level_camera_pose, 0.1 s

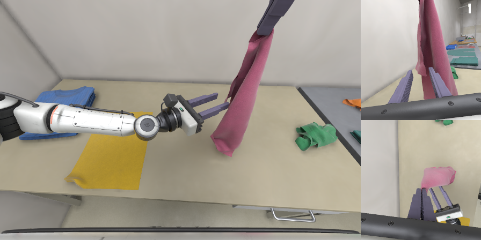R 176 84 325, 5 91 42, -16 42 -89, 3. L 133 305 340, 87 7 50, 50 0 -87, 45. Base. Head 0 50. Camera 1367, 0 77 64, 100 0 0
R544521331505591542484542411003 L533576335587507550550500413045 B500500500 E500500

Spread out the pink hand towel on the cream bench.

R544521331505591542484542411005 L537576338586507550550500413045
